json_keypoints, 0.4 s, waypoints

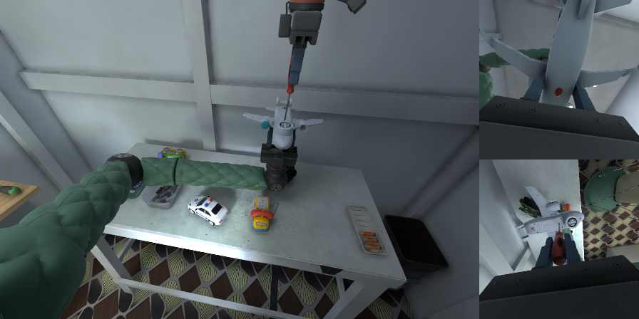R 625 -32 548, 2 1 -100, -100 -2 -2, 22. L 650 -28 397, 0 0 100, 0 100 0, 51. Base. Head 9 39. Camera 148 13 683, 76 13 -64, 16 -99 0
{"right": {"points": [622.8, -33.1, 667.6, 645.9, -31.8, 548.0, 604.3, -32.5, 547.2]}, "left": {"points": [649.9, -28.3, 276.7, 649.8, 7.6, 396.6, 649.9, -63.7, 396.8]}, "base": [0.0, 0.0, 0.000], "head": [0.164, 0.681]}

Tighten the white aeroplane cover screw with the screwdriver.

{"right": {"points": [625.2, -32.0, 667.1, 633.5, -22.5, 547.3, 621.8, -38.8, 546.9]}, "left": {"points": [650.3, -28.2, 277.5, 650.1, 2.8, 397.4, 650.2, -58.6, 397.5]}}
